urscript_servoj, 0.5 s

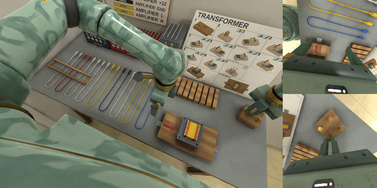R joints 95 44 -116 88 -113 75 69, 508 -288 72, 0 -2 -100, -70 -71 2, 12. L joints 94 24 -109 114 105 -87 29, 376 66 113, 0 0 -100, 100 1 0, 110. Torso joints 335. Base. Head 25 60. Camera 128 28 575, 46 22 -86, 43 -90 0
servoj([1.6586, 0.7741, -2.0273, 1.5425, -1.9686, 1.3023, 1.1971]) # right
rq_move(228) # right
servoj([1.6401, 0.4109, -1.8941, 1.9930, 1.8256, -1.5262, 0.5057]) # left
rq_move(0) # left
set_torso([0.335])
set_base([0.000, 0.000, 0.0000])
set_head([0.4415, 1.0386])

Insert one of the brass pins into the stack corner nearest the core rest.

servoj([1.7606, 0.8068, -2.0183, 1.6117, -1.9554, 1.4025, 1.1690]) # right
rq_move(238) # right
set_base([0.000, 0.000, 0.0001])
set_head([0.4439, 1.0371])
